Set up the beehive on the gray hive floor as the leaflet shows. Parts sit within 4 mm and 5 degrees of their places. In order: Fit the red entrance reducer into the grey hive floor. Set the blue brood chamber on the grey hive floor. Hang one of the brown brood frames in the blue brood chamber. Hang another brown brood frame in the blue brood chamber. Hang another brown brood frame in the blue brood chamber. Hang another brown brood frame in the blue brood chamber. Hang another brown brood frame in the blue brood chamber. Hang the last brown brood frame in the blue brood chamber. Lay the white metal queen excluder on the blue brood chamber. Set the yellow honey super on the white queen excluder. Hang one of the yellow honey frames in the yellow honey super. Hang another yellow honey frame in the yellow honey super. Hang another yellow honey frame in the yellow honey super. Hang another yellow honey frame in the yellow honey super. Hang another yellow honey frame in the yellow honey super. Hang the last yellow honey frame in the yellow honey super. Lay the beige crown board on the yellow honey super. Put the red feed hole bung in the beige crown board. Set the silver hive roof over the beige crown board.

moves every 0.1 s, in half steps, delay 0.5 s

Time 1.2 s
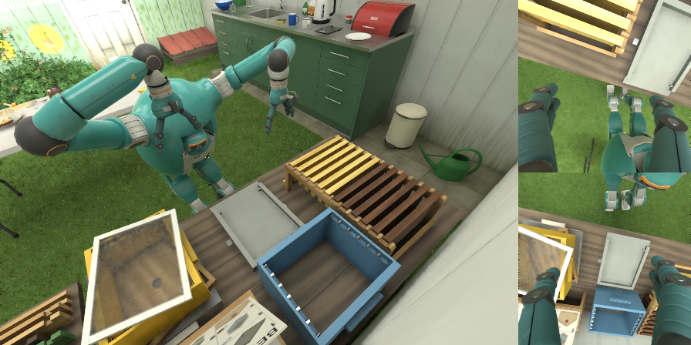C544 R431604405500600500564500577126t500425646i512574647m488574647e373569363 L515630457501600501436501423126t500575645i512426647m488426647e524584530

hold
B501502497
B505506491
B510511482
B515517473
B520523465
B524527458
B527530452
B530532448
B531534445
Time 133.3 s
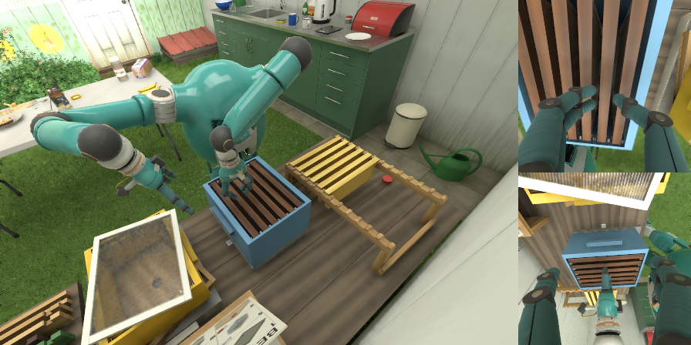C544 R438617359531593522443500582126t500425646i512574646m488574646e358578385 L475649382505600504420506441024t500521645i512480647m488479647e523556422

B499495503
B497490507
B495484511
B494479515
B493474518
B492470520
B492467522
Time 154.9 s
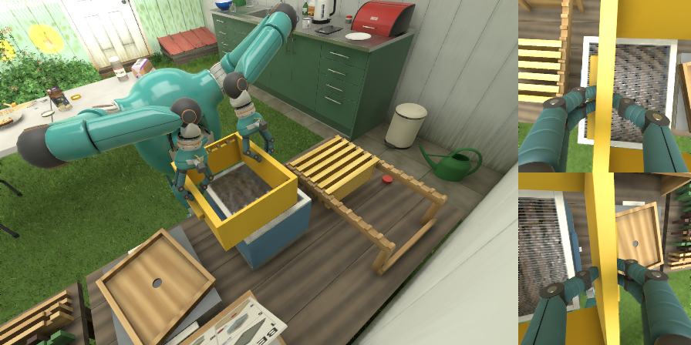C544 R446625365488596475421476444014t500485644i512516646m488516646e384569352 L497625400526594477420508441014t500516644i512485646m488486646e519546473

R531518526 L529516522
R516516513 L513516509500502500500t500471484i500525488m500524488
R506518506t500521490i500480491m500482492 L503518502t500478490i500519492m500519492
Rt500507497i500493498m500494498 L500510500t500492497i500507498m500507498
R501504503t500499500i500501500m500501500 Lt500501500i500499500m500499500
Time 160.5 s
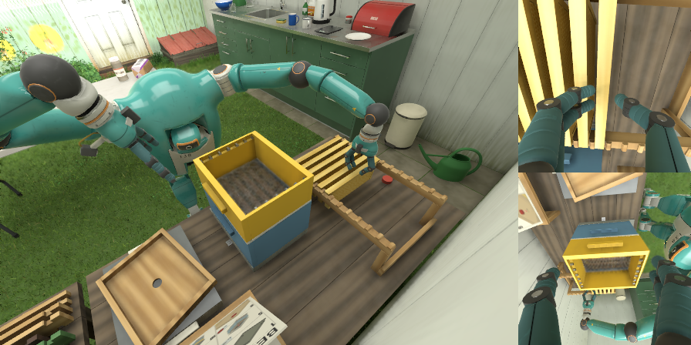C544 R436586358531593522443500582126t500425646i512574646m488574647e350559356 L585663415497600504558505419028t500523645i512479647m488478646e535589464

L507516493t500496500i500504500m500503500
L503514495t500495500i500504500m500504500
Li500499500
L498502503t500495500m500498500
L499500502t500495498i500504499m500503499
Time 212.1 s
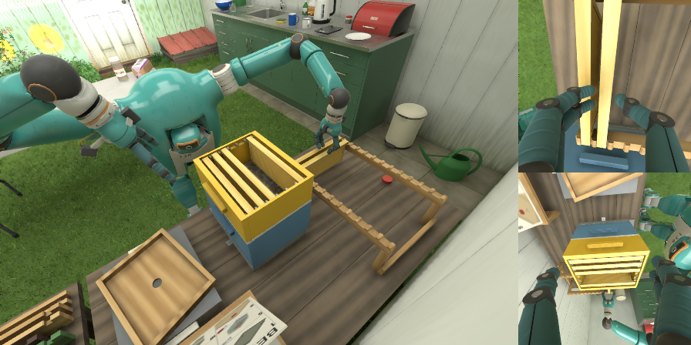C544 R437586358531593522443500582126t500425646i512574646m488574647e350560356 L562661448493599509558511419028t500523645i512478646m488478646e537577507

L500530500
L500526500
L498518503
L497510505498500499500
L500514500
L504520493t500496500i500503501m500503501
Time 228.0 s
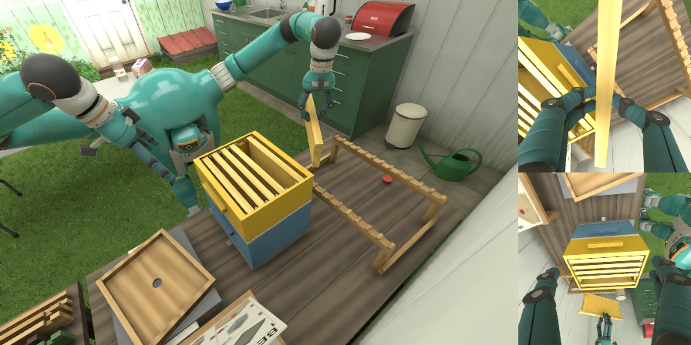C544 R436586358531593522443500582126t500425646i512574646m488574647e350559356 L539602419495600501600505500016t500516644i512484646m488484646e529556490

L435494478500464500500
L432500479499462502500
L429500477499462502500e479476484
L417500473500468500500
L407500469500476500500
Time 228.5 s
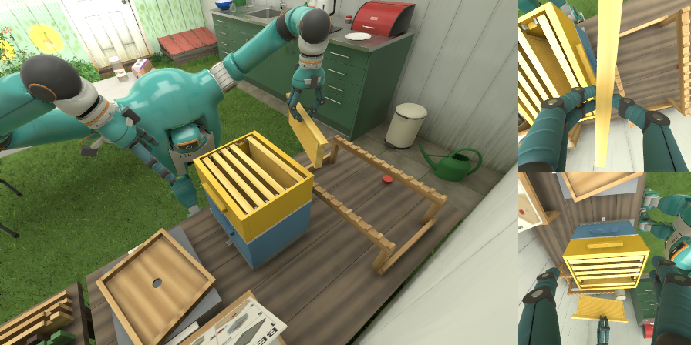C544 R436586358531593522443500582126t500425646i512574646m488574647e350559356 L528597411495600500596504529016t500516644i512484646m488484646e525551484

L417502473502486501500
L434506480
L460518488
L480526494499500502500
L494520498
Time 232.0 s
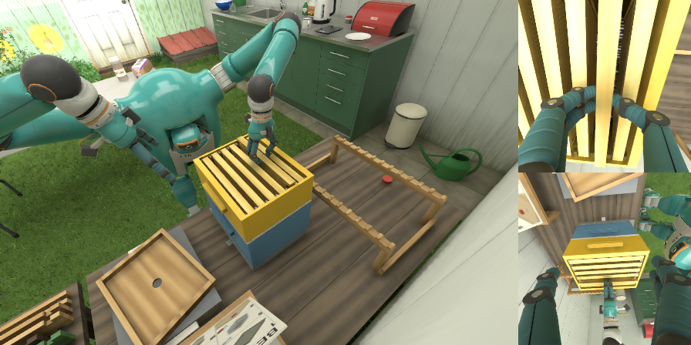C544 R437586358531593522443500582126t500425646i512574646m488574647e350559356 L497629401496600497581505558016t500516644i512484646m488484646e522552471

L500472500t500501500i500499500m500499500
L500482500
L500492500t500502501
Lt500502501i500499500m500499500
hold
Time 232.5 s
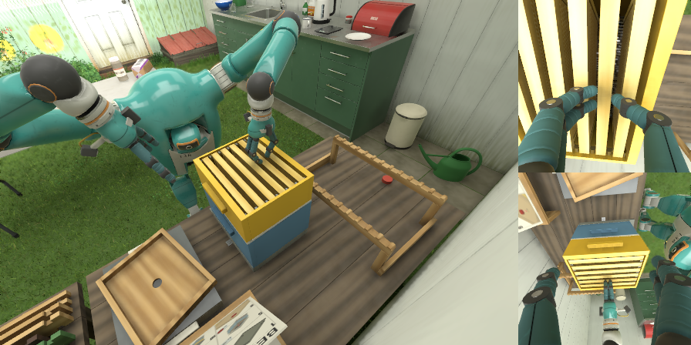C544 R437586358531593522443500582126t500425646i512574646m488574647e350559356 L497625400496600496581505558019t500518644i512482646m488482646e522551472

hold
L500490500
L500480500
L500476500
L498478499
hold
L500496500
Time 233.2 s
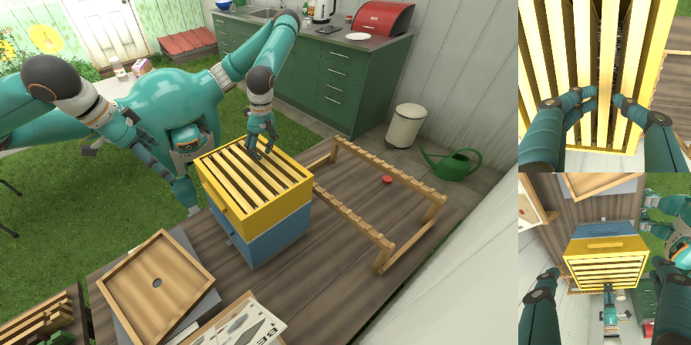C544 R436586358531593522443500582126t500425646i512574646m488574647e350559356 L497622401496600497581505558023t500520645i512481646m488481646e521550472

hold
hold
hold
B493497500
B481491500
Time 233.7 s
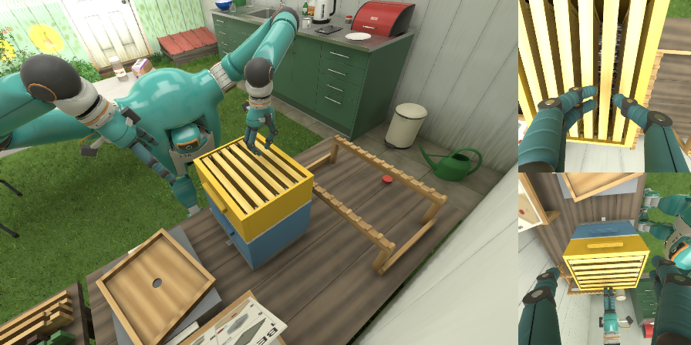C544 R436586358531593522443500582126t500425646i512574646m488574647e350559356 L497617401496600497581505558023t500520645i512481646m488481646e521549473

B467485500
L489494505498500499500 B456480500
B449476500
B446474501
B447475501
B452477500
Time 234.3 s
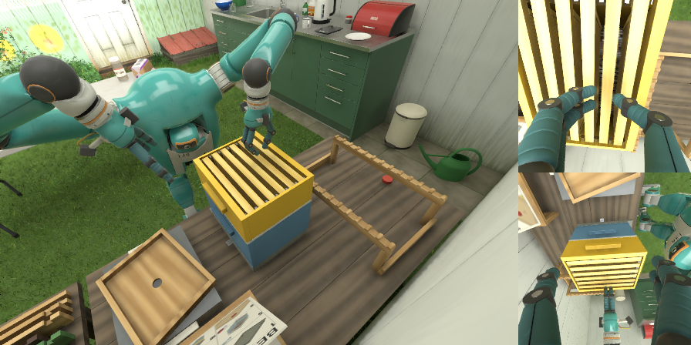C544 R431586362530593522443499582126t500425646i512574647m488574647e343559360 L491618404496600497581505558023t500520645i512481646m488481646e514549477

B459481500
B470486500
B483492500
hold
hold
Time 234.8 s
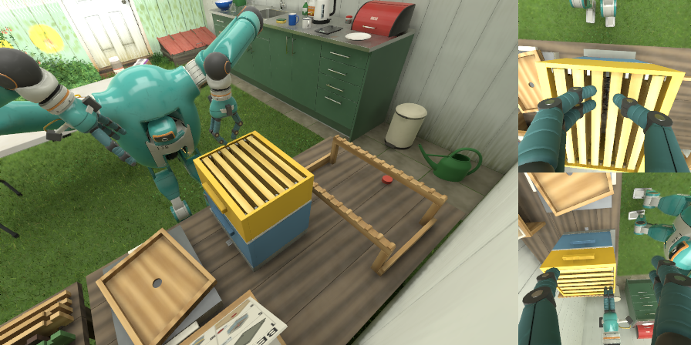C544 R402585377531593521443500582126t500425646i512574647m488574647e316559375 L463617420496600496581505558023t500520645i512481646m488481646e487549492

hold
hold
hold
hold
hold
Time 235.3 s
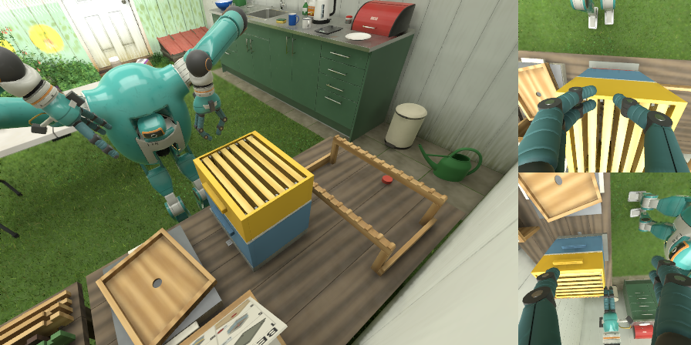C544 R394586382531593522443500582126t500425646i512574647m488574647e308559379 L455617424496600496581505558023t500520645i512481646m488481646e479549497

hold
hold
hold
R499516487496492502500t500508500i500492500m500492500 L492500490503510499500t500505500i500495500m500496500
R498532470489482505500t500512500i500488500m500488500 L486500478504520501500
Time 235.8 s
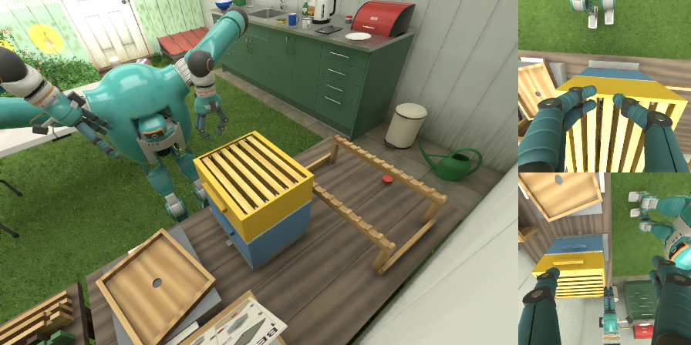C544 R395586382531593522443500582126t500425646i512574647m488574647e308559379 L455617424496600496581505558023t500520645i512481646m488481646e479549497

R498548456487474506500i500489500m500489500 L479502467506528499500
R497554447484470506500t500509499i500489499m500490499 L475500462507534497500
R495560446483466508500t500507500i500489500m500490500 L470500458508536498500m500499500
R495560446482466509500t500506500i500489500m500489500 L470500458508536498500
R498560446480466508500t500506500i500488500m500489500 L472500459508536498500
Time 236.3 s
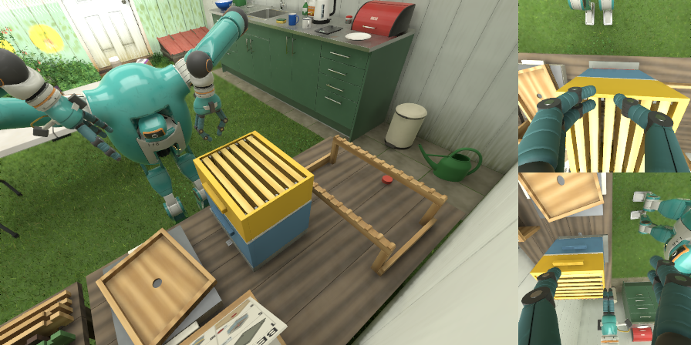C544 R394589379528594520437502578117t500432646i512567647m488566647e309561378 L454617422496600498585504552029t500524645i512478646m488478646e478549493

R498558446480468508500t500507500i500488500m500489500 L472500459508536498500
R497558447483468508500t500507500i500488500m500489500 L472500459508536498500
R495560446483466508500t500508500i500488500m500488500 L472502459507538500500
R495560446481466507500t500508500i500488500m500488500e507518493 L472502459507538500500
R497560447479466506500t500509500i500488500m500488500e507516493 L472502459508536498500
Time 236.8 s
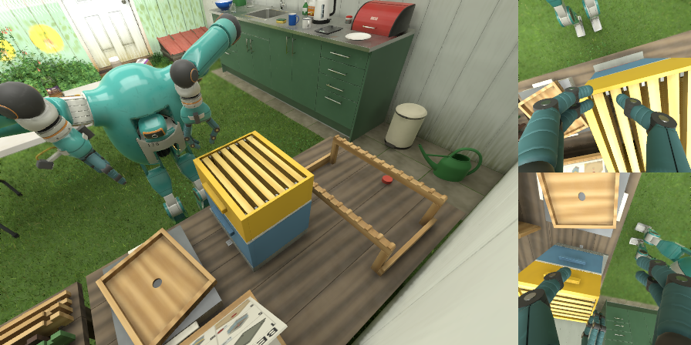C544 R393605364516598511417508555090t500444646i512550647m488550647e314566375 L447617411498600507598500522032t500525645i512476646m488476646e471551477

R495560446481466504500t500509500i500488500m500488500e500520493 L471502461507536497500
R493560445481466504500t500509500i500495500m500494500 L471504461507536497500
R493562445480468501500t500512500i500495500m500494500 L474510463507536497500
R496560445481468497500t500512500 L476518467507536497500
R493560445482466495500t500505500i500499500m500498500 L478524471506536494500
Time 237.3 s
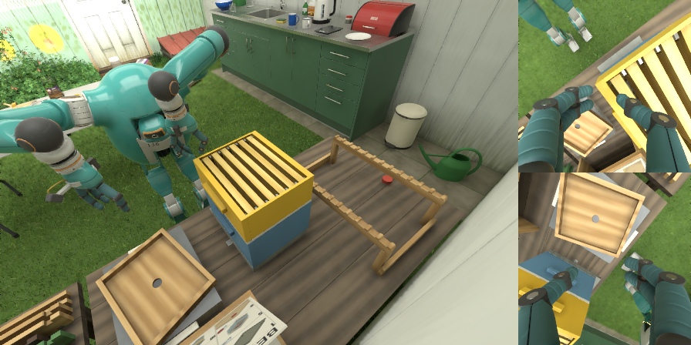C544 R392621349508600498404508525061t500455646i512532647m488534647e317572373 L439617400503599515599499488032t500525645i512476646m488476646e460556462

R493560445482466495500t500508497i500492498m500492498 L481528475506536494500
R492560447481466492500t500505500i500499500m500499500 L483530479504534493500
R494560448481466492500t500509498i500494499m500494499 L486534481503530495500
R494560448482466491500t500501501i500503501m500503501 L486536481502532494500
R493560445482468491500 L484540480503534492500
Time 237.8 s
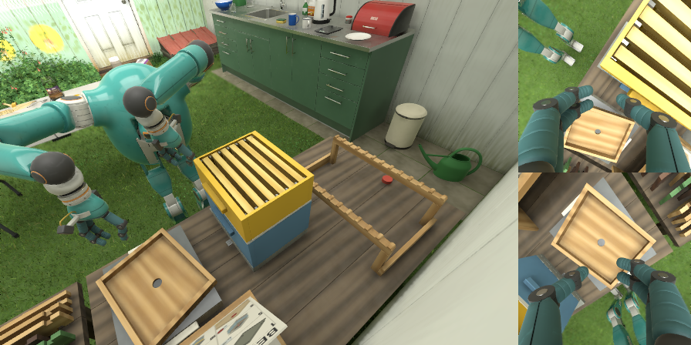C544 R391637334512598483401510492037t500470646i512524647m488525647e315579371 L432621391511597520589499455032t500525645i512476646m488476646e448563451

R492560444482468491500 L483540479503536492500
R492562447483466489500 L483542479500536493500
R494562448483466489500 L484542480498536492500
R494562448482466491500 L484542480498538492500
R495564446482466491500 L484540480497536491500
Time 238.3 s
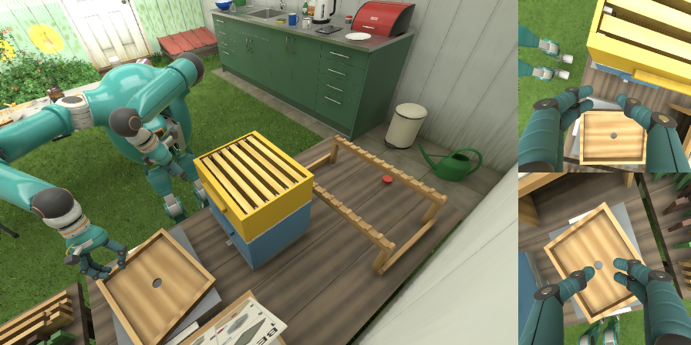C544 R390653318526593473409513460029t500476645i512522646m488522647e310589369 L429630386523596518571496430032t500525645i512476646m488476646e440569445

R493566450484468492500 L484542480497536491500
R493566464487478494500 L484542480498536492500
R496558481493488496500 L483542482498536492500
R500536493497494498500 L483540482497536491500e483506496
L484540480497538491500e484508494
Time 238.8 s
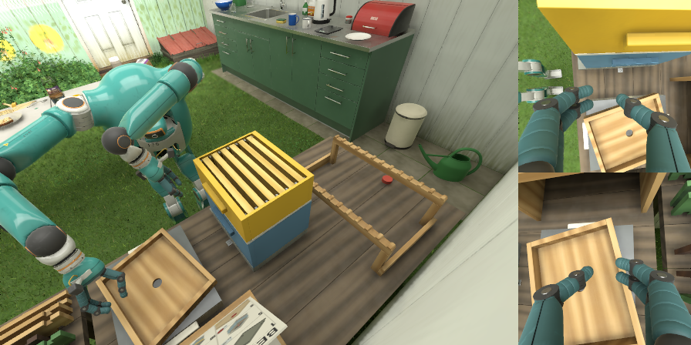C544 R389670304543585470427513432032t500475646i512524647m488524647e309602369 L424641380535593508543492410032t500525645i512476646m488476646e435574442

R500502500e503494499 L484540480498538492500
L484542480498536492500
L484538480496536492500
L483544482497536493500
L484542480498536492500
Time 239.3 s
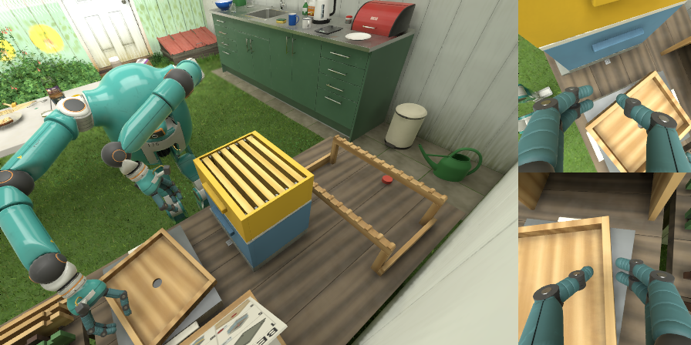C544 R389681298550581470436511424032t500475646i512524647m488524647e312612369 L420652374543590493508488401032t500525645i512476646m488476646e430577440

R500498500 L486542481498536492500
L486540481497536491500
L486542481497536491500
L484546480498536492500
L486550481497534493500
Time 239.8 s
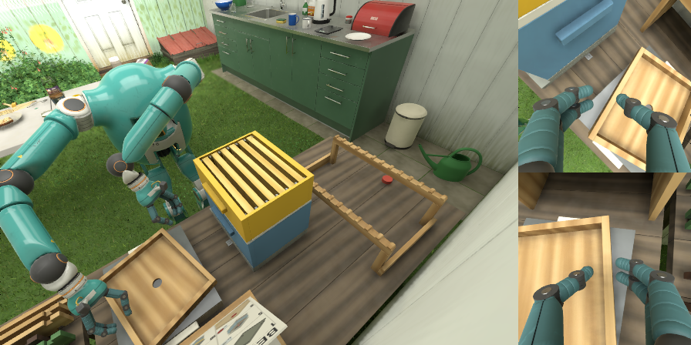C544 R389682298550581470436511424032t500475646i512524647m488524647e312611369 L416663368545586476474487404032t500525645i512476646m488476646e428583439

L490554486499526494500
L493552493498516496500
L498532496498508499500
L501512498
L501502498
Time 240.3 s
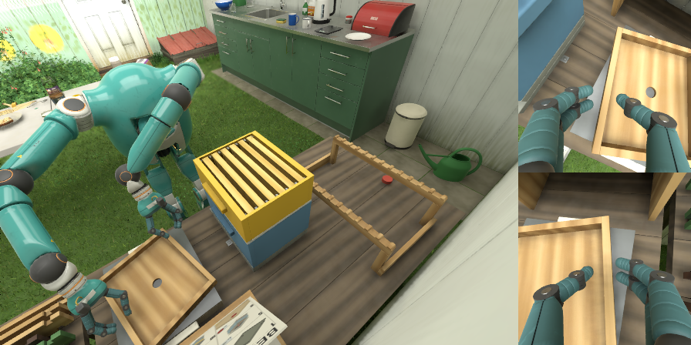C544 R389682298550581470436511424032t500475646i512524647m488524647e312611369 L412675362541582460443489419032t500525645i512476646m488476646e426589437

hold
hold
hold
R506512494t500503499i500498499m500497499 L502518497t500497500i500501500m500502500
R511524488500502500500t500511497i500492498m500491498 L503540495500502500500t500487496i500509498m500510498
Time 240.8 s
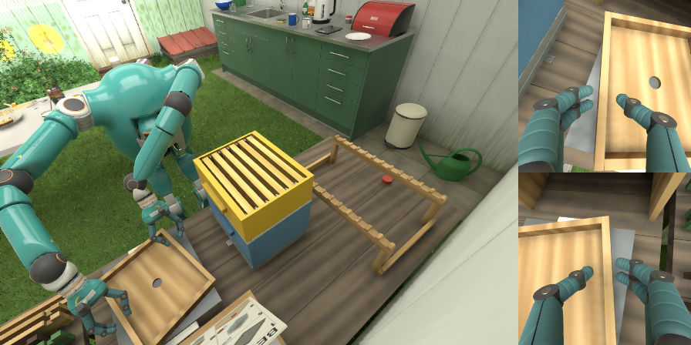C544 R389682298550581470436511424032t500475646i512524647m488524647e312611369 L411683361539581457437490423032t500525645i512476646m488476646e425595437

R509534489t500505499i500496499m500496499 L502550497t500497499i500502500m500502500
R504532493t500511496i500491497m500491497 L501542498t500486495i500511497m500511497
R498532499t500496502i500502501m500503501 L500526500t500505502i500499501m500497501
R500528500t500495502
R500518500t500493503m500505502 Lt500508503
Lt500503501
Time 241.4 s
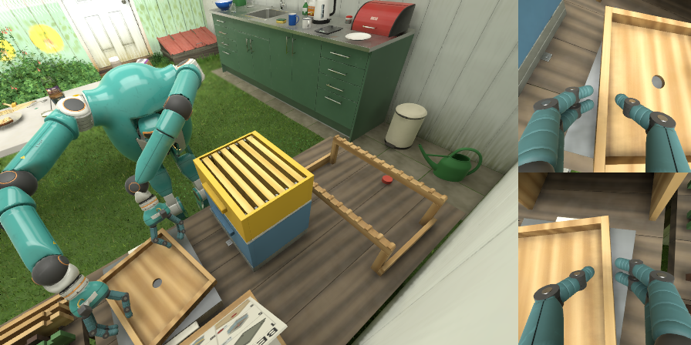C544 R390685296550581469435511424021t500481644i512520646m488519646e316615369 L412689360538582457436490424021t500519644i512480645m488481646e424600437

Rt500499500
Rt500505500i500496500m500496500 Lt500496500i500503500m500504500
Ri500490500m500490500 Lt500491500i500507500m500507500
Rt500505500i500494500m500495500 Lt500492497i500506498m500506498
R500498500t500505500i500495500m500494500 Lt500498500i500502500m500502500
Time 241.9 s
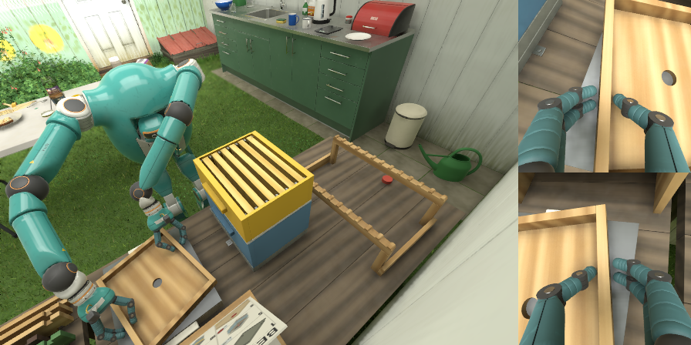C544 R390692296549581469435511424025t500478646i512520646m488521647e318619370 L412693360538581457436490424026t500523645i512480646m488479646e424603437

Rt500503500i500496500m500499500 Li500503500m500499500
Rt500512495i500491497m500489496 Lt500502501i500502501
R500500500t500523488i500482492m500480491 Li500503501
Rt500530482i500477487m500475487 Lt500493497i500504498m500505498
Rt500528483i500478488m500476488 Lt500480491i500513494m500515495
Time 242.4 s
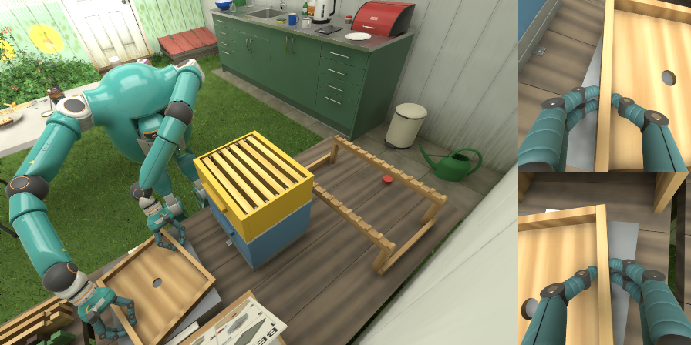C544 R390691296549581469435511424014t500483646i512514647m488515647e318619370 L412693360538581457436490424015t500517645i512485646m488484646e424603437

Rt500530482i500476488m500474487 Lt500470484i500522489m500523490
R500496500 L500498500t500471483i500523488m500523489
R500486500t500530482i500475488 L500488500t500471483i500523488
R500476500 L500476500
R500468500 L500468500m500523489
R497470501 L499470502
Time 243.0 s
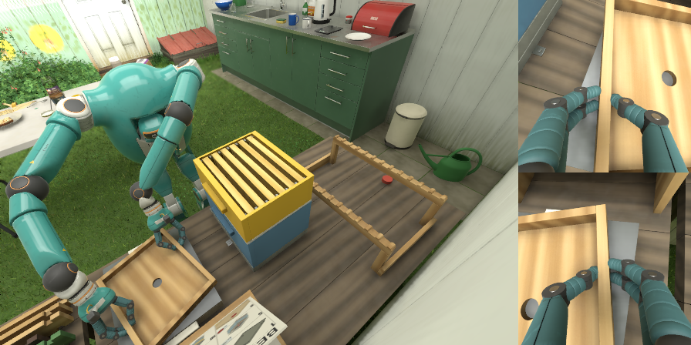C544 R390692296549581469435510424010t500486645i512512646m488513646e318619370 L412693360538582457436490424011t500514644i512487646m488486645e424603437

R498480499 L499480502
R500492500 L500492500
hold
hold
R506476506500502500500 L507478507
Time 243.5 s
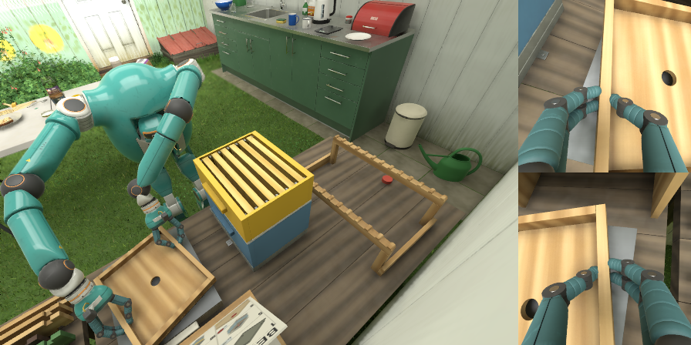C544 R390686296549581469435510424010t500486645i512512646m488513646e316615369 L412688360539581457436490424010t500514644i512488645m488486645e425599437

R511452512500504500500 L518454512498502499500
R519426518500504500500 L529426517498504499500
R523414523500504500500 L535414523500504500500
R527402525501506498500 L539404524500504500500e550410526
R527400525501506498500 L539402524502506501500e550412533
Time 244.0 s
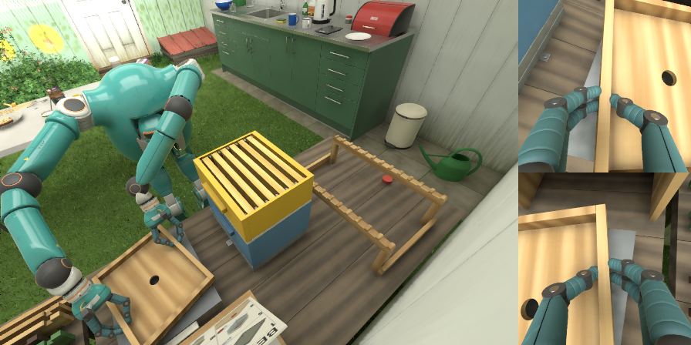C544 R391684296549581469435510425010t500486645i512512646m488513646e316613369 L412686361538582457436490424010t500514644i512488645m488486645e426597437

R527398525500506500500 L538402523502506501500e546422536
R527396525500506500500 L539400524500506500500e544424542
R527398525502506501500 L539402524500506500500
R527402525502506501500 L539402524499506502500
R527400525500506500500 L539404524500504500500
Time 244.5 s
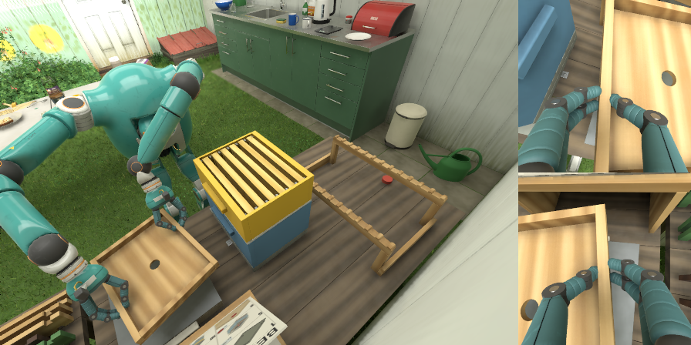C544 R397662303548581467432511428010t500486645i512512646m488513646e312599368 L421663366537581455433490427010t500514644i512488645m488486645e438575442

R527398525500506500500 L539400524500504500500
R530402527500508500500 L541404525500506500500
R537410532500508500500 L548412529500506500500
R545430540500506500500e533462508 L559432537500506500500e543466565
R557450548501506498500e539468507 L571452545500506500500
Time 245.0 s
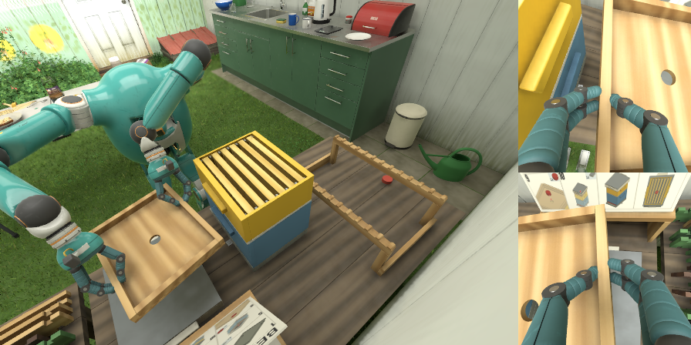C544 R404635310546582465428510431010t500486645i512512646m488513646e314586369 L432636372534581453429490430010t500514644i512488645m488486645e450557455

R568472557501506498500e547480505 L581474552500506500500
R577484561498506499500e556484506 L589484557498506499500
R579496565500506500500e565488507 L593498559
R579500565500506500500e573488510 L593500559500504500500
R579498565500506500500 L590498560500506500500i500522490m500523489
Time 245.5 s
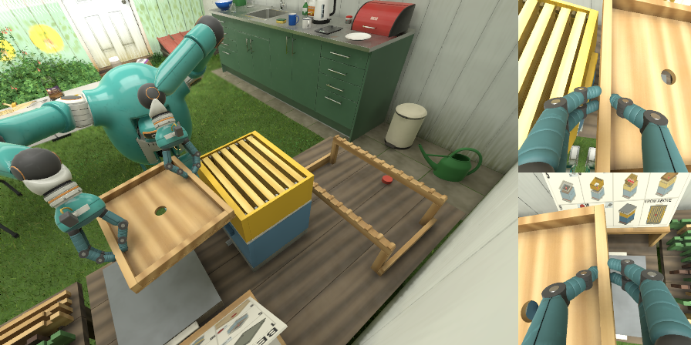C544 R415615321544582463425511435010t500486645i512511646m488513646e321576371 L446617381531582452425490434010t500514644i512488645m488486645e462548472

R578498567500506500500 L590498560500506500500
R576498566501506498500 L588498559499506502500
R574498562501506498500 L583498556
R559498549 L565498543500504500500e519516561
R540498534500504500500 L545498530
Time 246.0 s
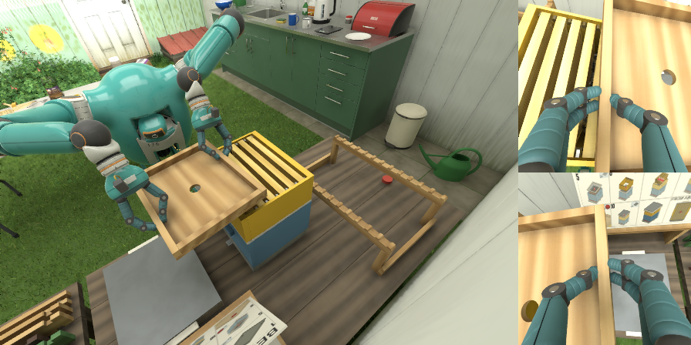C544 R436614338542582460422510439010t500486645i512511646m488513646e338573374 L470615396529581450422490438010t500514644i512488645m488486645e478550493

R519498518 L522496514
R507496507 L508496506
hold
hold
hold
